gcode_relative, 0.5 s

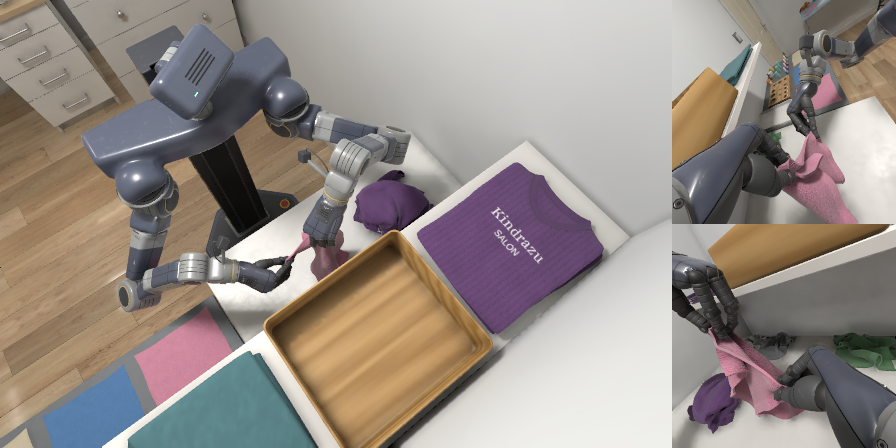R 407 -24 241, -14 81 -56, 99 17 1, 0, tips 16 43 126, 22 55 127, 4 49 127, -12 47 122, -28 49 109. L 427 72 341, 0 0 -100, -36 93 0, 0, tips 15 -36 125, 21 -50 126, 5 -52 125, -13 -47 122, -28 -49 109. Base. Camera 738 -99 1286, -30 22 -93, 59 81 0

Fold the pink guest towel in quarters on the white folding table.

T1 G91 G1 X2.5 Y-28.5 Z36.8 A-16.8 B-2.8 C3.1 S0.4
T2 G91 G1 X-5.2 Y-0.4 Z-5.9 A0.0 B0.0 C0.0 S0.0
